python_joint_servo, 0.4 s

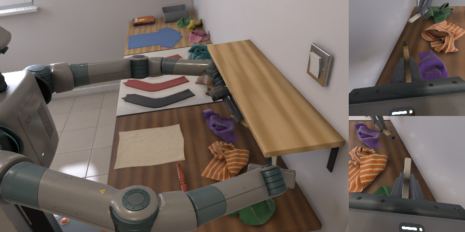R joints 83 29 -92 48 -46 49 -65, 879 -155 808, 35 70 -62, 90 -45 0, 20. L joints 78 29 -78 48 -57 57 -65, 863 155 808, 29 -72 -62, -93 -37 -1, 17. Torso joints 559. Base. Camera 564 -809 1528, 2 83 -56, 99 -10 -11
right.servo_j([1.443, 0.502, -1.605, 0.841, -0.796, 0.859, -1.129])
right.gripper.move(0.020)
left.servo_j([1.357, 0.505, -1.363, 0.844, -0.998, 0.997, -1.128])
left.gripper.move(0.017)
torso.move(0.559)
base.move(0.000, 0.000, 0.000)

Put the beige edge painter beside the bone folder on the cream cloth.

right.servo_j([1.458, 0.727, -1.637, 1.306, -0.853, 0.646, -0.969])
right.gripper.move(0.014)
left.servo_j([1.313, 0.731, -1.361, 1.282, -1.025, 0.837, -0.961])
left.gripper.move(0.011)
